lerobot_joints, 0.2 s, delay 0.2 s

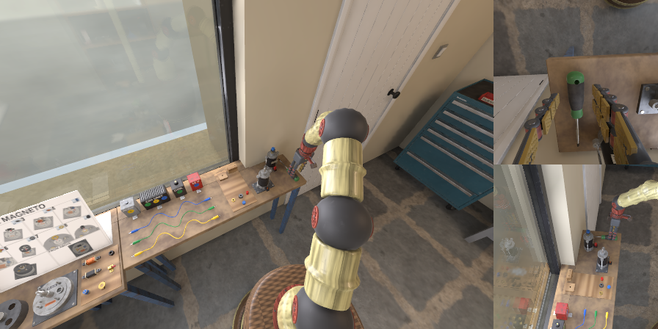R joints 26 44 16 80 8 35 -45, 664 -277 62, 11 4 -99, -24 97 1, 56. Torso joints 284. Camera 54 169 952, 63 -16 -76, -24 -97 0
{"j1.pos": 25.5, "j2.pos": 43.5, "j3.pos": 16.4, "j4.pos": 80.4, "j5.pos": 7.9, "j6.pos": 35.1, "j7.pos": -45.4, "grip.pos": 43, "t1.pos": 284.0}

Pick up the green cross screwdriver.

{"j1.pos": 25.4, "j2.pos": 46.2, "j3.pos": 17.5, "j4.pos": 79.0, "j5.pos": 8.7, "j6.pos": 32.2, "j7.pos": -46.0, "grip.pos": 35, "t1.pos": 284.0}
